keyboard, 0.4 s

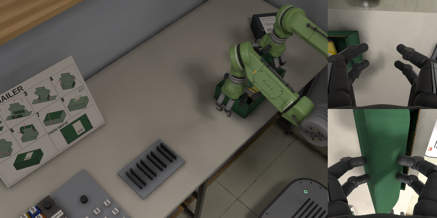R 382 1069 1036, -15 98 15, 70 21 -68, 49, tips 19 -33 131, 18 32 131, -18 33 132, -18 -33 130. L 244 1086 836, 0 100 0, -71 0 -70, 51, tips 18 33 146, 18 -34 147, -18 -35 147, -18 33 146. Base. Camera 1237, 0 80 60, 100 0 0

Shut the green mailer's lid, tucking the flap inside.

R> d4 f9 s4 i1 j2 x2 thumb 0 1 0 ring 0 1 1
